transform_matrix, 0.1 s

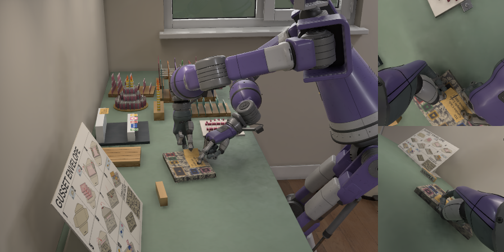R 385 165 3, 26 25 -93, 68 64 36, 0, tips 33 78 94, 29 106 122, 5 40 64, -10 38 59. L 463 142 39, -35 73 -59, -29 52 81, 0, tips 14 -41 124, 23 -51 125, 6 -52 125, -10 -43 56. Base. Camera 132 1612 730, 21 -90 -37, -98 -22 -1
right matrix: -0.690 0.676 0.256 0.385 0.723 0.642 0.255 0.165 0.008 0.361 -0.932 0.003; gripper: 0.000; thumb: 0.033 0.078 0.094; index: 0.029 0.106 0.122; middle: 0.005 0.040 0.064; ring: -0.010 0.038 0.059
left matrix: -0.891 -0.288 -0.351 0.463 -0.453 0.517 0.726 0.142 -0.027 0.806 -0.592 0.039; gripper: 0.000; thumb: 0.014 -0.041 0.124; index: 0.023 -0.051 0.125; middle: 0.006 -0.052 0.125; ring: -0.010 -0.043 0.056
base: 0.000 0.000 0.000

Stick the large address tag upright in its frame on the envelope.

right matrix: -0.685 0.686 0.247 0.387 0.729 0.644 0.233 0.164 0.001 0.339 -0.941 -0.003; thumb: 0.033 0.078 0.095; index: 0.028 0.105 0.123
left matrix: -0.891 -0.286 -0.352 0.462 -0.453 0.519 0.725 0.142 -0.025 0.806 -0.592 0.038; thumb: 0.016 -0.052 0.120; index: 0.022 -0.046 0.123; middle: 0.005 -0.046 0.122
